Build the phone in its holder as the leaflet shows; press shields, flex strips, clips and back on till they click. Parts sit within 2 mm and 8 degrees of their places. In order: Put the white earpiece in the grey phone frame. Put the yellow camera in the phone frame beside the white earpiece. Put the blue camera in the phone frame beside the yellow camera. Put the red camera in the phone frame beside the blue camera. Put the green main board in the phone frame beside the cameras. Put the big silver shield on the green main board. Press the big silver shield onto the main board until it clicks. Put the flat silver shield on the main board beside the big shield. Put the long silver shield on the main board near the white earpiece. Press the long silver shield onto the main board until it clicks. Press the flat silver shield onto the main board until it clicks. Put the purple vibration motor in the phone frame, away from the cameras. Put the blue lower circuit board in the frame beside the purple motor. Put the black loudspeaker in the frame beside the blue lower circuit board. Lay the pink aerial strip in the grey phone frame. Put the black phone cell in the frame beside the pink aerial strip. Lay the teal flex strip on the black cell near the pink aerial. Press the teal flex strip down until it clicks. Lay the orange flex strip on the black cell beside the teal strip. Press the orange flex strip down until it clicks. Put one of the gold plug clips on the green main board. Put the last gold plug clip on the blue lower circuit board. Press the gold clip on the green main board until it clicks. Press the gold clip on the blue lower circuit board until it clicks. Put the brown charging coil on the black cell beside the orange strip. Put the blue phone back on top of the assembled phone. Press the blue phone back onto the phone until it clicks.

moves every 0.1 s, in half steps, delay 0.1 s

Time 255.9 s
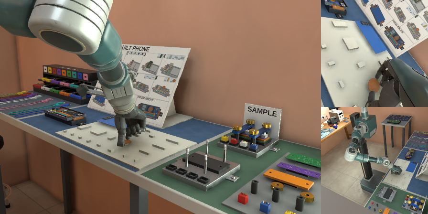C514 R474579461499600499522501598018t517524606i517569607m506543574r490540566l478539559e466492365

Rt500498500i500499500l501500500
Rt499501499i500497499m500500498r500500498l501500499
Rt500504498i501495498m500500497r500500497l501500497
Rt500506498i501493498m500500497
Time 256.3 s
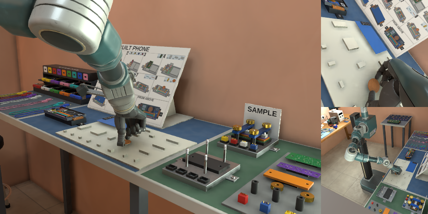C514 R474579461499600499522501598017t517524606i517568607m506543573r490540565l479539559e466491365

R496496501m500500497r500500497l501500497
R496492501m500500497r500500497
R496486499t500506498m500500497l500500498
R498480499m500500497r500500497l500500498
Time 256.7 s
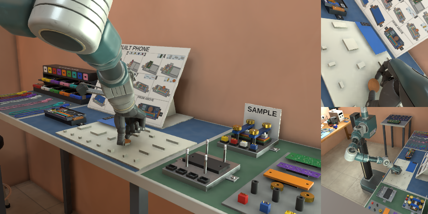C514 R474578461499600499522501598017t517524607i517568608m506544569r490540561l479539555e466491365

R498476499
R498476499m500500497r500501497l500501498
R496480499
Rm500500497r500501498l500501498
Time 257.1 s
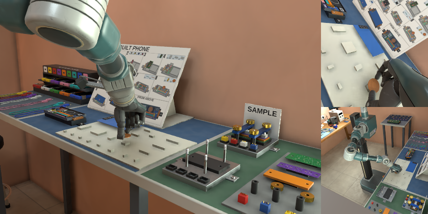C514 R474573461499600499522501598017t517524607i517568608m507544566r490540558l479540553e465490363

hold
hold
Rm500501499r499501499l500501499
R494496505500498500500
R479484523500490500500
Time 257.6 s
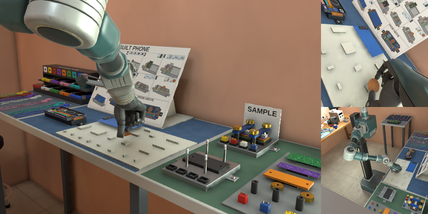C514 R474573461499600499522501598017t517524607i517568608m507544563r490541557l478541551e465489363

R460470544501480498500r500502499
R436470567499468498500
R421478583499460498500e521490584
R416484594500458500500
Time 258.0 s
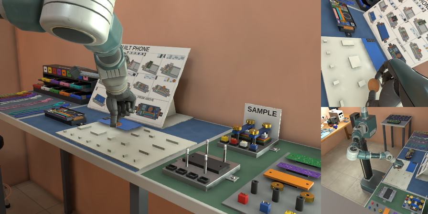C514 R465568472500600499504501600017t517524607i517568608m507545563r490543556l478542551e467489370

R416488594500458500500
R415492589501458498500
R415494589502460499500e498508604
R417498590502460499500e491510608
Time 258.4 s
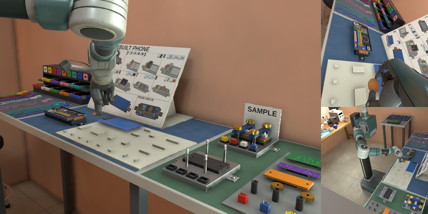C514 R447566492501600499473501596017t517524607i517568608m507545563r490543556l478542551e470488392

R416500592501458498500e481518611
R416504592501458498500e473524611
R417506590502460501500e465528609
R423512581502462501500
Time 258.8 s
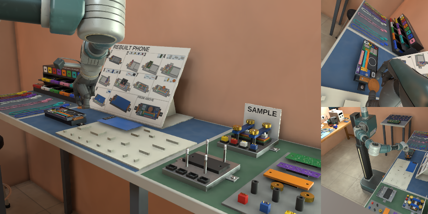C514 R430566512502600500445501584017t517524607i517568608m507545563r490543556l478542551e467491416

R432514574502466499500
R448522555502474499500
R462530537502482499500
R480522517502490501500
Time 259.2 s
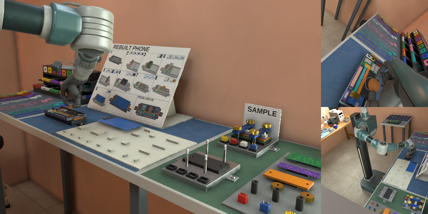C514 R418571526502600501428501569017t517524607i517568608m507545563r490543556l478542551e458499434

hold
hold
hold
hold
